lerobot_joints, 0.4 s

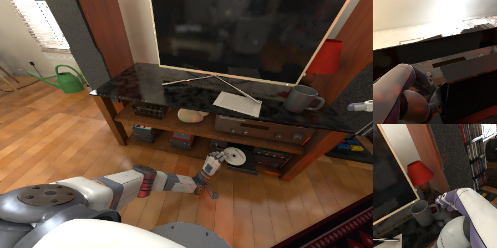R joints 58 59 -18 136 -130 89 -70, 512 -239 641, 62 59 -51, 73 -67 12, 96, tips 15 -12 123, 21 106 124, 4 106 125, -13 107 122, -28 104 102. L joints 34 12 -89 50 -109 -81 158, 583 2 184, 91 -41 -1, -1 0 -100, 0, tips 15 -41 124, 23 -53 125, 7 -52 125, -10 -43 56, -22 -42 51. Torso joints 77. Base. Head 24 43. Camera 126 33 794, 67 29 -68, 40 -92 0
{"right_j1.pos": 58.0, "right_j2.pos": 59.4, "right_j3.pos": -17.7, "right_j4.pos": 136.0, "right_j5.pos": -129.9, "right_j6.pos": 89.0, "right_j7.pos": -69.9, "right_grip.pos": 100, "right_thumb_x.pos": 14.9, "right_thumb_y.pos": -12.0, "right_thumb_z.pos": 123.1, "right_index_x.pos": 21.1, "right_index_y.pos": 105.6, "right_index_z.pos": 124.2, "right_middle_x.pos": 3.9, "right_middle_y.pos": 106.3, "right_middle_z.pos": 125.3, "right_ring_x.pos": -12.6, "right_ring_y.pos": 106.7, "right_ring_z.pos": 121.6, "right_little_x.pos": -28.2, "right_little_y.pos": 104.4, "right_little_z.pos": 102.2, "left_j1.pos": 34.1, "left_j2.pos": 12.1, "left_j3.pos": -89.1, "left_j4.pos": 50.0, "left_j5.pos": -109.0, "left_j6.pos": -81.4, "left_j7.pos": 157.7, "left_grip.pos": 0, "left_thumb_x.pos": 15.2, "left_thumb_y.pos": -41.0, "left_thumb_z.pos": 124.4, "left_index_x.pos": 22.9, "left_index_y.pos": -53.5, "left_index_z.pos": 124.9, "left_middle_x.pos": 6.9, "left_middle_y.pos": -51.6, "left_middle_z.pos": 125.2, "left_ring_x.pos": -10.0, "left_ring_y.pos": -43.1, "left_ring_z.pos": 55.8, "left_little_x.pos": -22.0, "left_little_y.pos": -42.0, "left_little_z.pos": 50.5, "t1.pos": 76.7, "forward.pos": 0.0, "left.pos": 0.0, "turn_left.pos": 0.0, "pan.pos": 23.5, "tilt.pos": 43.0}

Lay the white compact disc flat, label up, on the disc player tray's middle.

{"right_j1.pos": 57.9, "right_j2.pos": 59.5, "right_j3.pos": -17.7, "right_j4.pos": 136.0, "right_j5.pos": -129.9, "right_j6.pos": 89.0, "right_j7.pos": -69.9, "right_grip.pos": 100, "right_thumb_x.pos": 14.9, "right_thumb_y.pos": -12.0, "right_thumb_z.pos": 123.1, "right_index_x.pos": 21.1, "right_index_y.pos": 105.6, "right_index_z.pos": 124.3, "right_middle_x.pos": 3.9, "right_middle_y.pos": 106.3, "right_middle_z.pos": 125.3, "right_ring_x.pos": -12.6, "right_ring_y.pos": 106.7, "right_ring_z.pos": 121.6, "right_little_x.pos": -28.2, "right_little_y.pos": 104.3, "right_little_z.pos": 102.2, "left_j1.pos": 34.1, "left_j2.pos": 12.1, "left_j3.pos": -89.1, "left_j4.pos": 50.0, "left_j5.pos": -109.0, "left_j6.pos": -81.4, "left_j7.pos": 157.7, "left_grip.pos": 8, "left_thumb_x.pos": 15.0, "left_thumb_y.pos": -32.5, "left_thumb_z.pos": 124.3, "left_index_x.pos": 23.2, "left_index_y.pos": -61.4, "left_index_z.pos": 125.0, "left_middle_x.pos": 6.8, "left_middle_y.pos": -60.3, "left_middle_z.pos": 125.7, "left_ring_x.pos": -10.3, "left_ring_y.pos": -42.5, "left_ring_z.pos": 56.1, "left_little_x.pos": -21.7, "left_little_y.pos": -42.1, "left_little_z.pos": 50.4, "t1.pos": 76.7, "forward.pos": -0.1, "left.pos": 0.0, "turn_left.pos": 0.0, "pan.pos": 23.4, "tilt.pos": 43.0}
